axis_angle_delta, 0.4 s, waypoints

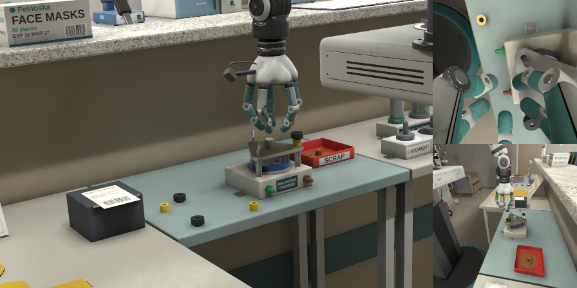R 490 51 166, 0 0 -100, 43 -90 0, 36, tips 0 -26 147, 26 -8 146, 16 21 146, -15 21 146, -25 -8 146. Base. Camera -678 972 532, 81 -53 -26, -56 -82 -6

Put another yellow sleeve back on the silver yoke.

position: -2.0 5.9 -2.2; rotation: 0.01 0.01 1.00 39.8; gripper: 3.7; thumb: 0.0 -0.1 0.0; index: 0.0 0.0 0.0; middle: 0.1 0.1 0.0; ring: 0.0 0.0 0.0; little: 0.0 0.0 0.0
base: 0.0 0.0 0.0
